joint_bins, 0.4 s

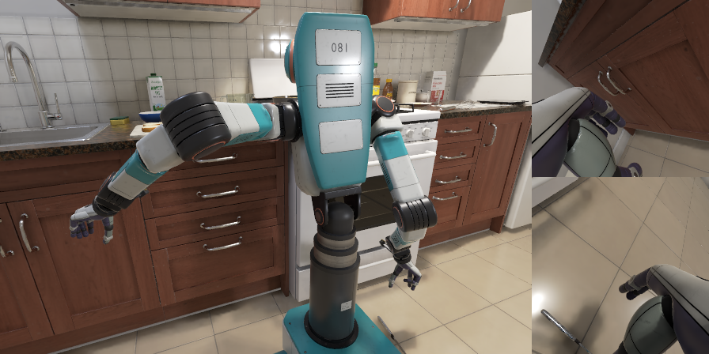R joints -28 -4 27 87 -8 -46 77, 41 -370 249, -6 30 -95, -12 -95 -29, 91, tips 15 -5 122, 24 100 120, 6 101 123, -9 31 78, -19 32 71. L joints 93 144 -113 111 37 -13 59, 150 700 679, 16 18 -97, -65 -72 -24, 50, tips 15 -15 122, 21 -80 123, 4 -80 123, -12 -81 119, -28 -82 106. Torso joints 173. Camera -666 468 1075, 89 -31 -32, -34 -94 -3

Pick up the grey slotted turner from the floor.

108 172 78 125 125 152 147 166 128 139 128 128 120 130 128 117 128 128 128 128 128 128 128 128 128 128 128 128 128 128 138 128 128 128 128 128 128 128 128 128 128 128 128 128 128 128 128
